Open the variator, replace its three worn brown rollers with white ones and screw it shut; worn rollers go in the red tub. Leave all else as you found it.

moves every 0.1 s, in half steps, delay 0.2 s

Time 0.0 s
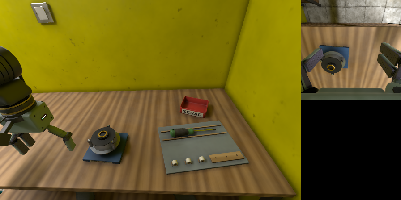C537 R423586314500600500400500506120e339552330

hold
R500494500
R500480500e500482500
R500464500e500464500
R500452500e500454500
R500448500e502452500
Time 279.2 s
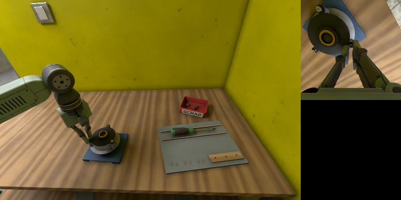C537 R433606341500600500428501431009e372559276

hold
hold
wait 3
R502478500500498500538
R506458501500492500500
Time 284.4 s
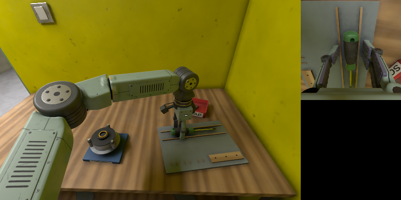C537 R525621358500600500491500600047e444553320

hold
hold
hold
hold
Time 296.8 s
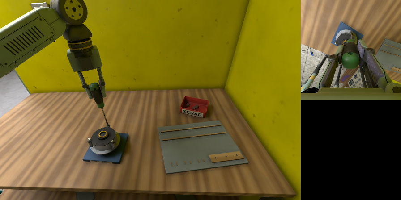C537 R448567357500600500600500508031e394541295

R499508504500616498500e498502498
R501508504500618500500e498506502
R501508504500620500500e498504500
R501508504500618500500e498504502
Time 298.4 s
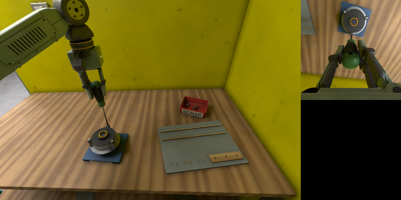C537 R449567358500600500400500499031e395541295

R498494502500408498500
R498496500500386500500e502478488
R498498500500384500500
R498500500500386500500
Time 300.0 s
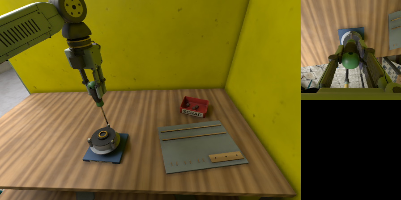C537 R448566358500600500600500501031e395532290

R502498500500386500500e500504502
R502498500500384500500e502500502
R502500502500386500500e502494498
R502502502500386500500e500502502
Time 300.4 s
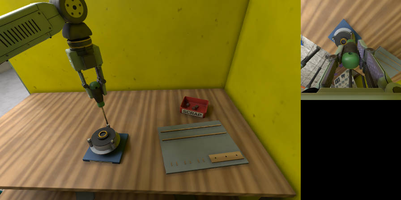C537 R449566357500600500564500577031e396532290

R504504501500392500500
R502508500500432500500e499496496
R500510500500476500500
R500508500500496498500
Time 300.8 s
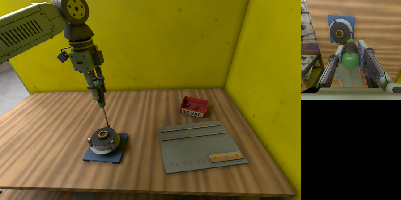C537 R449567358500600500498500600031e396531289

hold
hold
R500506500500548500500
R498506500500596500500
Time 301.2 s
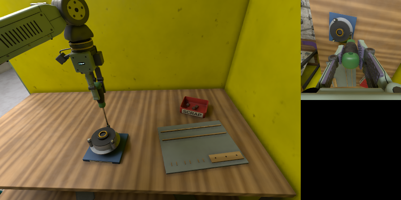C537 R449567357500600500496500600031e396532289

R496506501500614498500
R496506501500620498500
R498506500500620500500
R498506502500618500500
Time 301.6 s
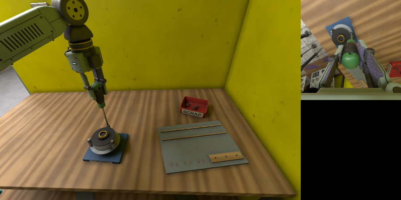C537 R449567357500600500567500574031e394538293

R498506502500620500500e497516506
R498506502500618498500
R498506502500618498500e496504499
R499506504500618498500e498502498
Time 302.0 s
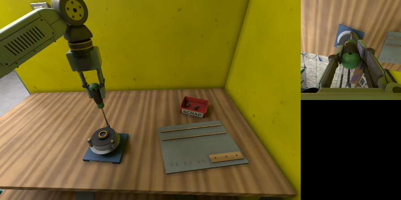C537 R448567357500600500599500487031e394542295

R501506504500618500500e498504500
R501506504500620500500e500502502
R501506504500618498500
R501506504500620498500e498502500
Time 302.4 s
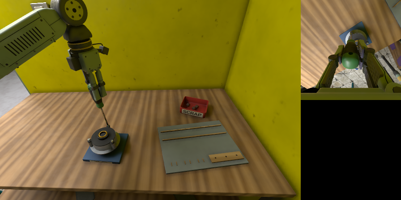C537 R448567358500600500554501416031e394541295

R503506504500618500500
R502506502500616500500e500498498
R502506502500616500500e500500500
R502506502500616498500e499508504
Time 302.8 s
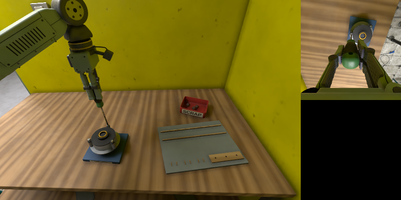C537 R449567358500600501471500404031e395542295

R502506502498620500500e500502502
R502506502500618500500
R502506500500620500500e498500498
R502504500500610500500
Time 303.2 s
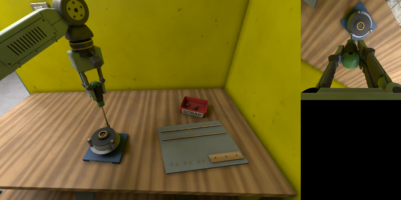C537 R449567358500600500408500461031e395542296

R502498500500568500500
R500492500500520500500e504494499
R498492500500458498500e503480490
R498494500500410498500
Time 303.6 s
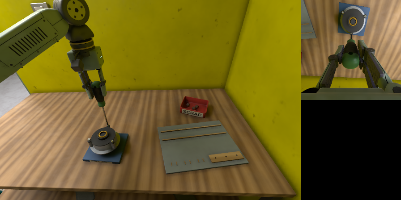C537 R449567359500600500400500499031e395542296

R498498502500390500500
R498498502500386500500e500480488
R498498498500386500500
R498500498500386500500
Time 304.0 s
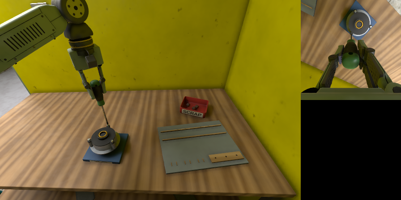C537 R449566359500600500436500423031e396537293

R496500499500386500500
R498500498500384500500e499492492
R498498498500382500500
R500500498500382500500e498502498
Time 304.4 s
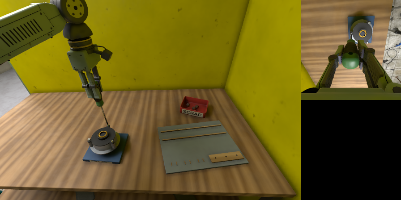C537 R448566358500600500506500400031e396532290

R500500498500386500500e496508503
R500500498500386500500e496504501
R502500498500384500500e500498498
R501500496500386500500e499498496
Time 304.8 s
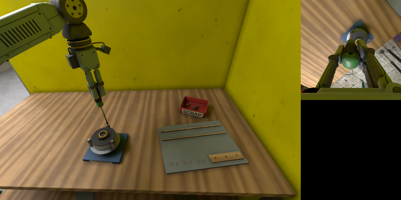C537 R448566358500600500586500449031e395532290

R502500498500384500500e498504500
R502498500500386500500e500498498
R502500500500386500500e500500500
R502500498500384500500e500498498
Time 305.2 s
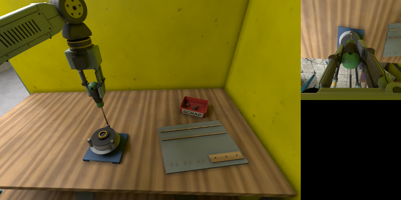C537 R449566357500600500595500532031e395532290

R502500500500384500500e500498498
R502498500500382500500e501504504
R504500501500386500500e502500502
R502504502500394500500e501504504
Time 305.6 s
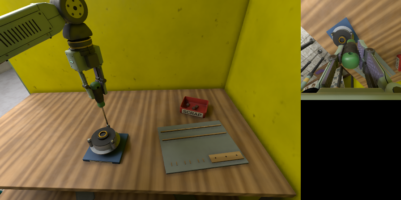C537 R449566357500600500546500589031e395532290

R502508500500432500500
R500512500500474500500
hold
hold
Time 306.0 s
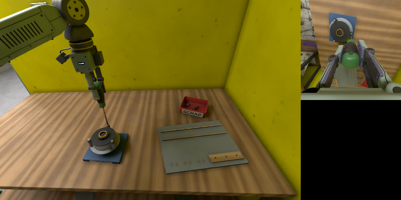C537 R449567357500600500496500600031e395533290

R500506500500550500500
R498506500500598500500
R498506500500614500500e491542519
R496506501500616498500
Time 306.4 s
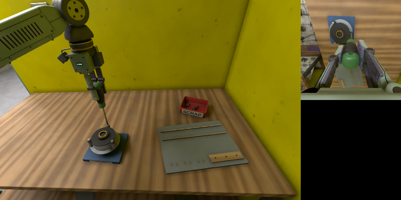C537 R449567357500600500540500592031e395535291

R496506501500618498500
R496506503500618498500e495514505
R498506502500616500500
R498506502500620500500e498504500
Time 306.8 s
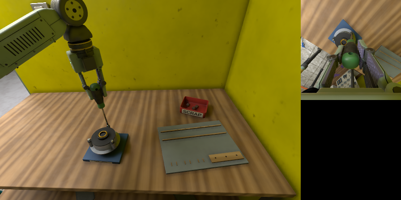C537 R448567357500600500592500540031e394541294

R498506502500620500500e498502498
R499506504500620498500e498504500
R501506504500618498500e498502500
R501506504500618500500
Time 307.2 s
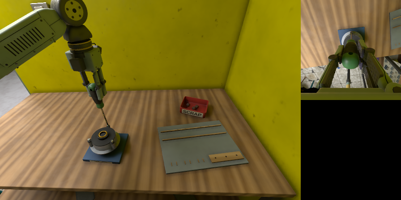C537 R448567358500600500584500446031e394542295

R503506504500620500500e500500498
R501506504500616498500
R500506502500616498500e498500498
R502506502500616498500e498500500
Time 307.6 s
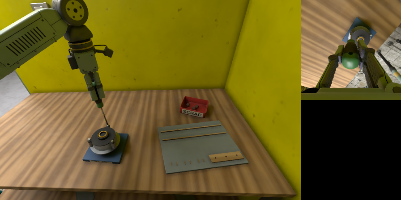C537 R448567358500600500514500401031e394542295

R504506501500620500500e500502502
R504506501500620500500e500502502
R502506502498620498500
R502506502498620498500e498504500
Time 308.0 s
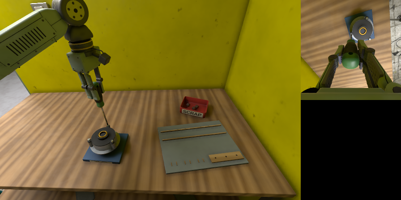C537 R449567358499600501442500418031e395541295

R502506500500620498500
R502504498500612500500e498502498
R502498500500572500500e501488494
R500492500500518498500
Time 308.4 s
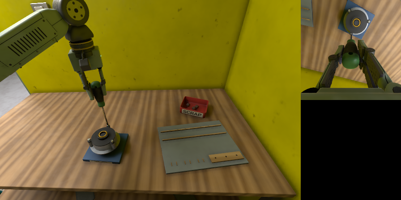C537 R449567358500600500400500496031e395542296

R500490500500458498500e502474486
R498494500500410500500e504472485
R498498500500390500500
R498500500500386500500
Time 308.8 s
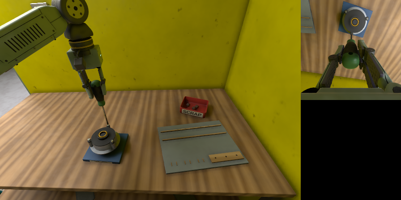C537 R449566358500600500410500457031e395537293

R496500501500384500500
R498498500500386500500e501488492
R498498498500386500500e497496496
R498500498500384500500e498500498
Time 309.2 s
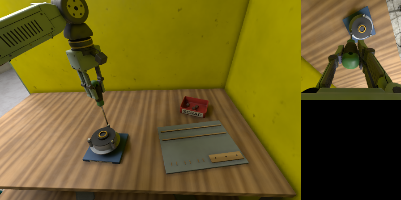C537 R449566358500600500463500407031e396533290

R498500498500386500500e497498496
R500500498500384500500e496506501
R500500498500384500500
R500500498500386500500e498502498
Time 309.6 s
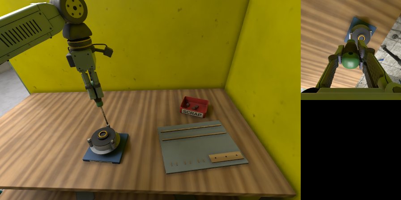C537 R448566358500600500557500418031e395533290

R501498496500384500500e498502498
R502500498500384500500e498506500
R502500498500386500500e499496496
R502500498500384500500e500500500
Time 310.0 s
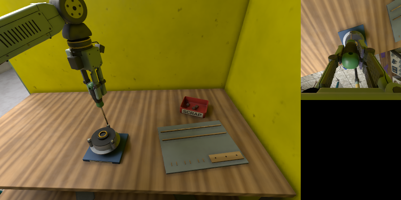C537 R448566358500600500598500479031e395533290

R502498498500382500500e500502502
R502500500500386500500e500502502
R502500502500384500500e502494498
R502500502500382500500e502500502
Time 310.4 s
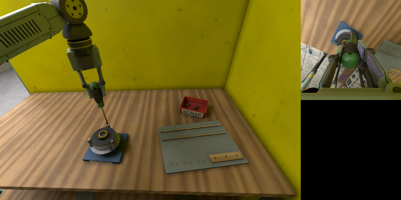C537 R449566357500600500580500560031e395533290

R502500502500382500500e500502500
R502504502500392500500e499510506
R502508500500434500500e495516507
R502512500
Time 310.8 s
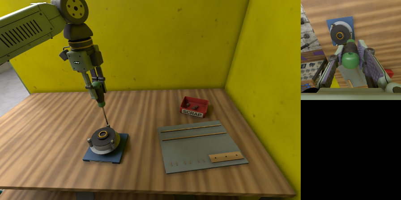C537 R449567358500600500501500600031e396533290

R500508500500496500500
hold
hold
R498506500500548498500
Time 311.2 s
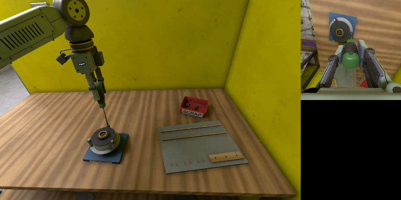C537 R449567357500600500496500600031e395534291

R498506500500598500500
R498506500500616500500
R498506500500616500500
R496506501500618498500
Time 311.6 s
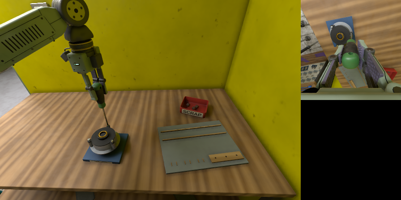C537 R449567357499600500549500587031e394538293

R496506503500618498500e494514503
R498506502500620500500
R498506502500620500500e497500496
R498506502500618498500
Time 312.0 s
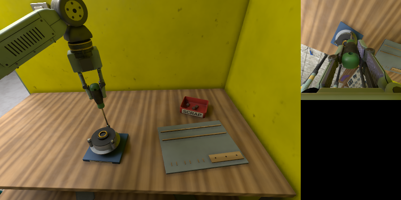C537 R448567357499600500600501508031e394542295

R498506502500616498500e495500497
R501506504500618500500
R501506504500616500500e500500500
R501506504500618498500e500498500
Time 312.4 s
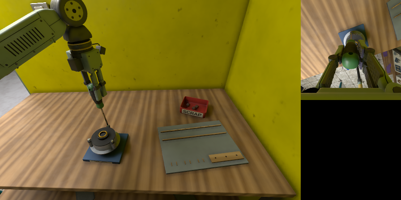C537 R448567358499600500571501429031e394542295

R501506504500618498500e498504500
R503506504500618500500e500502500
R502506502500620500500
R502506502500620498500e498500500
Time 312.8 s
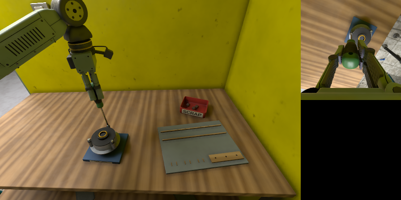C537 R448567358500600500503500400031e394541295

R502506502498620498500
R502506502500620500500e501504504
R504506499500616500500e500500500
R502506500500618500500e498504500
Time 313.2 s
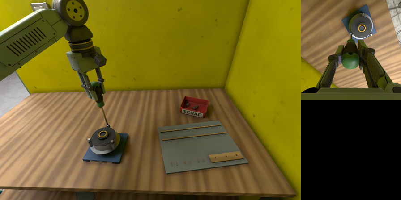C537 R449568358500600501418500442031e395542296

R502504500500608498500e497496496
R500500500498570498500
R500492500500520500500
R500490500500458500500
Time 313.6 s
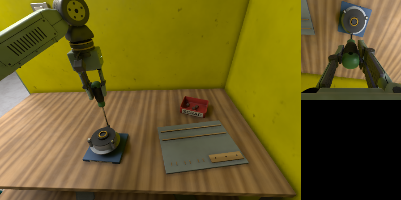C537 R449568358500600500400500499031e395541295

R498494500500410500500
R498498500500386500500
R498500500500386498500
R498498500500386498500
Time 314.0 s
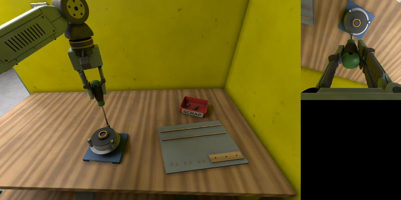C537 R449566358500600500415500447031e395537293

R496498499500386500500
R498500498500382500500e499492494
R500500498500386500500
R498500500500384500500e498502500
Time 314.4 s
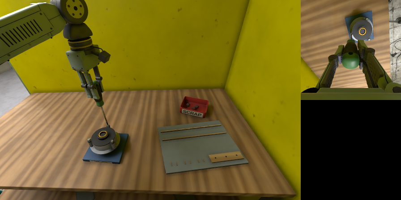C537 R448566358500600500485500401031e396532290

R498498498500386500500e498504500
R500500498500382500500e498506500
R502500498500384500500e500498498
R502500498500386500500e498500498
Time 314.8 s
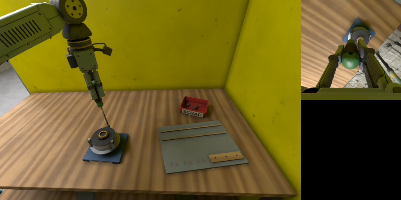C537 R448566358500600500573500431031e395533290

R500500498500382500500e498504500
R500500498500384500500e500500500
R502498498500384500500e498504502
R504498497500386500500e500498498
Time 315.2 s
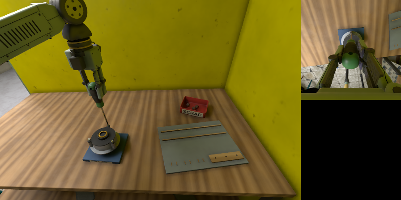C537 R448566358500600500600500501031e395533290

R504500499500382500500e500502502
R502500500500382500500e502498500
R502500500500384498500e501494496
R502500500500386498500e500502502
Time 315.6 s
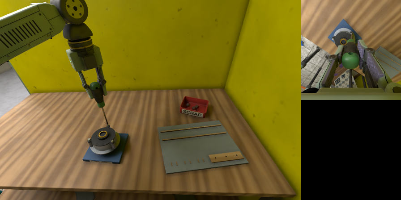C537 R449566357500600500564500577031e395533290

R500502502500394500500
R500510502500432500500
R500512500e498502500
hold
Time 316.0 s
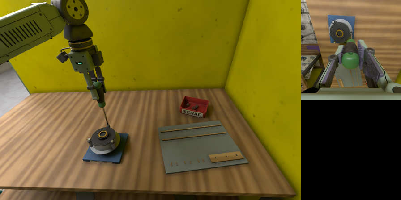C537 R449568357500600500496500600031e396531289

hold
R500506500500548500500
R498506500500596500500
R498506500500616500500
